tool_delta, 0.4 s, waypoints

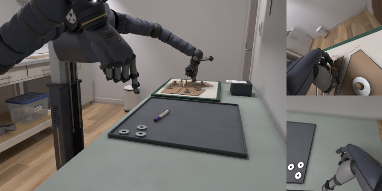R -59 108 580, -8 84 54, 74 41 -53, 72, tips 15 -12 123, 15 106 124, 6 44 75, -10 40 66, -21 39 60. L 350 328 1646, -1 100 5, 7 5 -100, 2, tips 18 -33 106, 18 -58 108, 7 -43 71, -10 -40 63, -21 -39 57. Base. Camera 363, 0 26 97, 100 0 0

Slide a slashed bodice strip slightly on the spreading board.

R500500500t500500500i500500500m500500500r500500500l500500500 L499501508497494502499t500500499i500501499m500500500r500500500l500500500 B500500500
